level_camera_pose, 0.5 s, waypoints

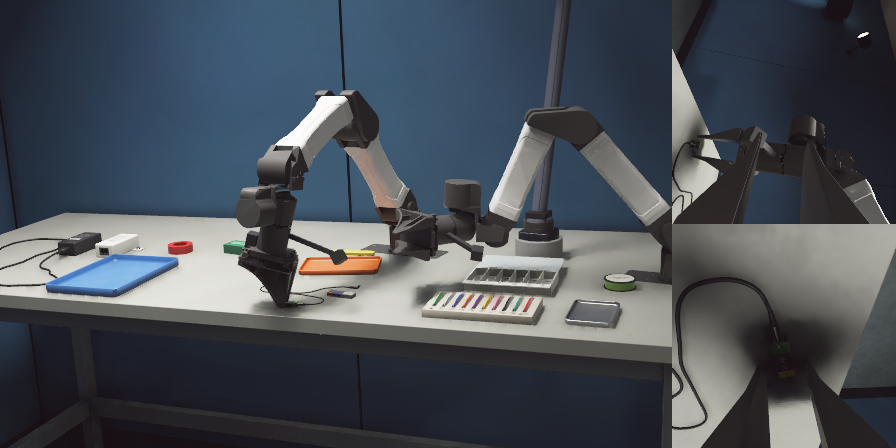R -127 514 1645, -27 96 3, -15 -1 -99, 31. L 94 406 1612, -86 -5 -51, 5 -100 2, 34. Camera 527, -1 22 98, 100 5 0
R468628661473596503485499401031 L523601653414495449505400502034

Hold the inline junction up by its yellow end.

R469628662473596504485500401006
